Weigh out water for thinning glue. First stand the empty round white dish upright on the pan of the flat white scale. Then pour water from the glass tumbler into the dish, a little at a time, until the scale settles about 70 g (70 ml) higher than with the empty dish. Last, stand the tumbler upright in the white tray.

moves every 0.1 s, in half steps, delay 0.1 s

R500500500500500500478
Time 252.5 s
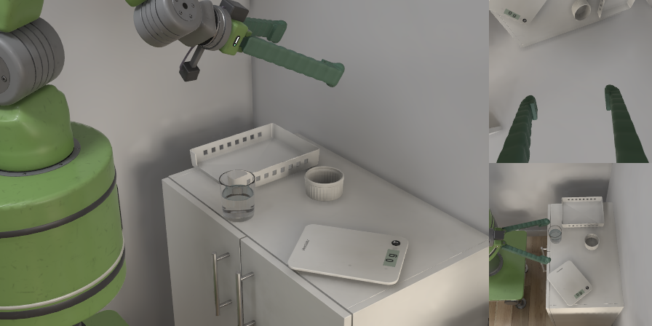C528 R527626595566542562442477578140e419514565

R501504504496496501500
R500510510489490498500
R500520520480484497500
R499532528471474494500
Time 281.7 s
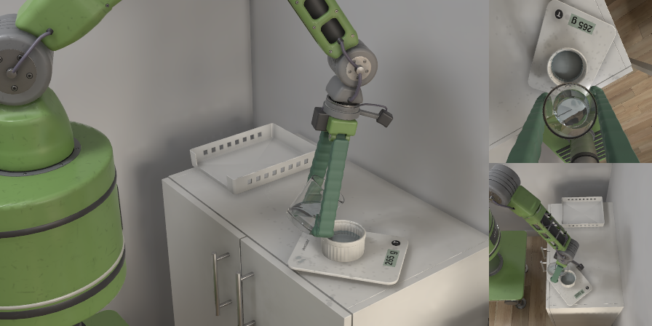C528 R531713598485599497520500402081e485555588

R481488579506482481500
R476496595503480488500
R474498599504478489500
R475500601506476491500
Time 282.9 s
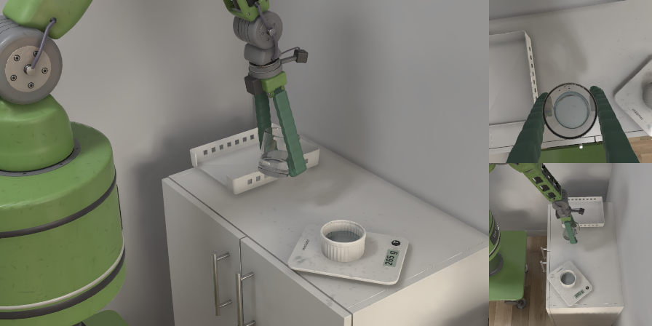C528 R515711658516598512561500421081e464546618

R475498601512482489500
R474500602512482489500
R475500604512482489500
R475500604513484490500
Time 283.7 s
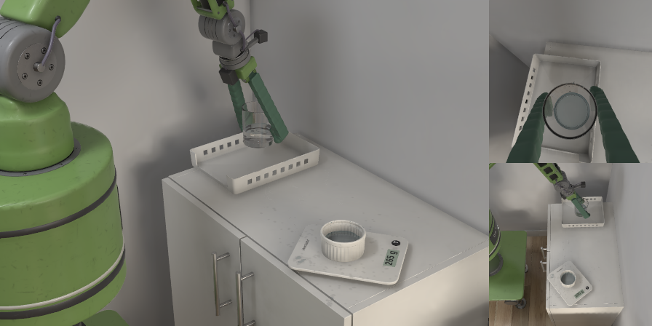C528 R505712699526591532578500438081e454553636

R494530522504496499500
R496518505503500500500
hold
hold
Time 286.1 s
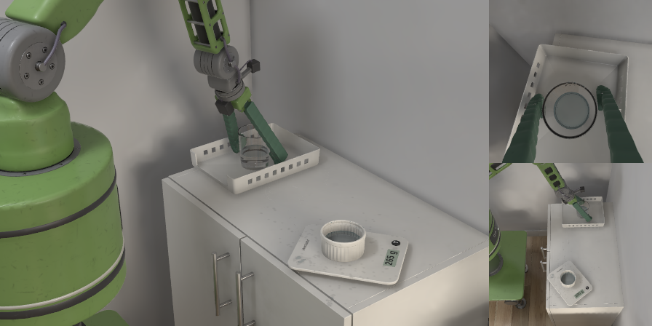C528 R502731708527589538581500441108e457569647

R493464490
R487440482498500501500
R483420478
R480410473
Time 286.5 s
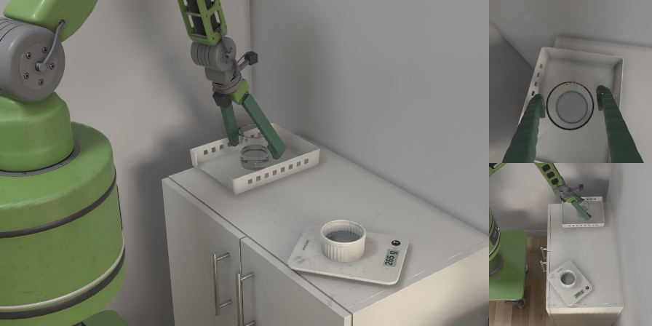C528 R500724706527589538581500441108e455562643

R478406471
R481410474
R483418478
R486438481
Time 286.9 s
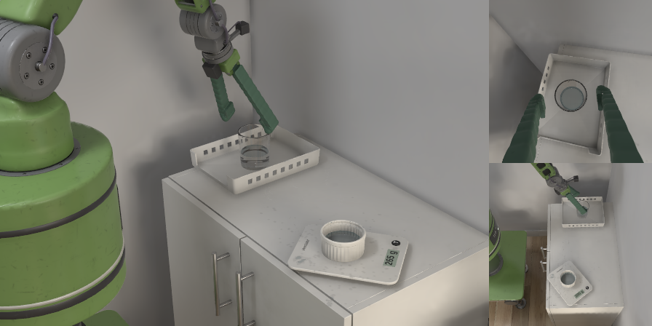C528 R496704700527589538581500441108e447545633

R490460487500500500500
R496482495
hold
hold
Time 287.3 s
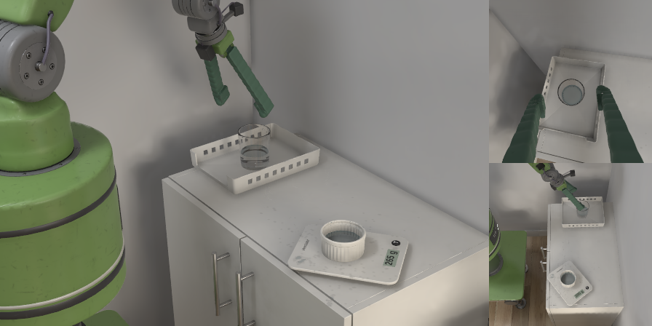C528 R494694697527589538581500441108e443538626

hold
hold
hold
hold
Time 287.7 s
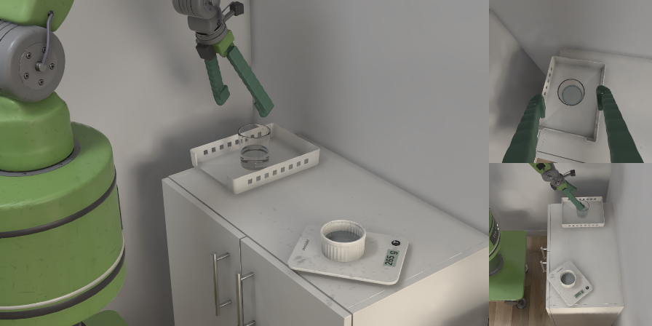C528 R494694697527589538581500441108e443538626

hold
hold
hold
hold
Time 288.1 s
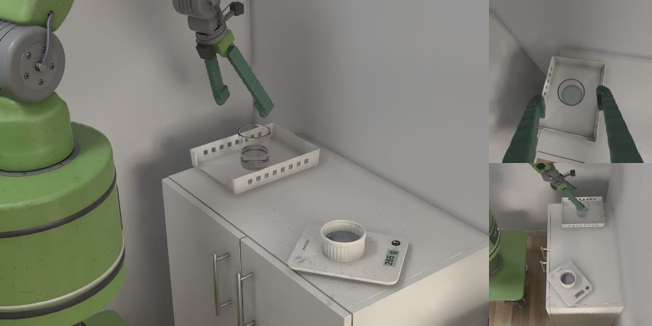C528 R494694697527589537581500441108e443538626

hold
hold
hold
hold
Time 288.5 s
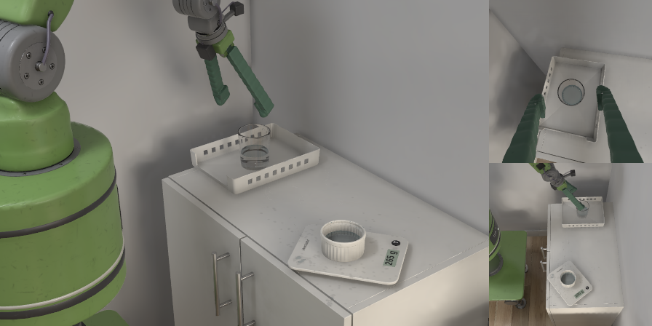C528 R494694697527589537581500441108e443538626

hold
hold
hold
hold
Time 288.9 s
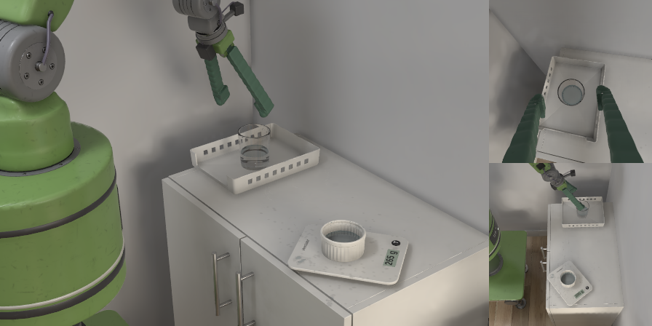C528 R494694697527589537581500441108e443538626

hold
hold
hold
hold
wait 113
done
